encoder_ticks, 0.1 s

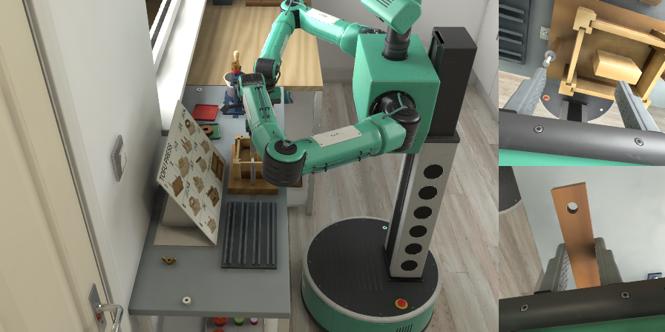R joints 92 49 -102 125 -95 81 -18, 457 -189 74, 0 0 -100, 100 8 0, 29. L joints 97 37 -89 115 97 -92 -96, 494 110 180, -1 -1 -100, 9 -100 0, 79. Torso joints 575. Base. Camera 439 1539 1219, 4 -78 -63, -100 -4 -1
3099,2602,893,3473,969,2974,1847,29,3149,2464,1033,3359,3156,1005,959,79,575,0,0,2048

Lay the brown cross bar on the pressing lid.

3139,2540,929,3489,1029,3009,1924,19,3143,2568,1028,3386,3147,1001,945,44,576,0,0,2048
